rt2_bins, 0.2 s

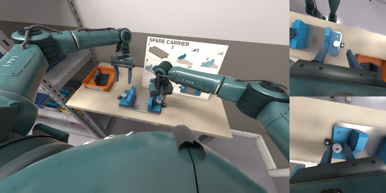R 461 55 39, -1 -1 -100, -44 90 0, 35. L 471 263 129, -43 -4 -90, -9 100 0, 60. Base. Head 18 51. Camera 102 23 517, 60 19 -78, 30 -95 0

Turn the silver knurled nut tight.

0 129 128 128 128 128 131 173 128 128 128 128 128 128 117 128 128 128 128 128
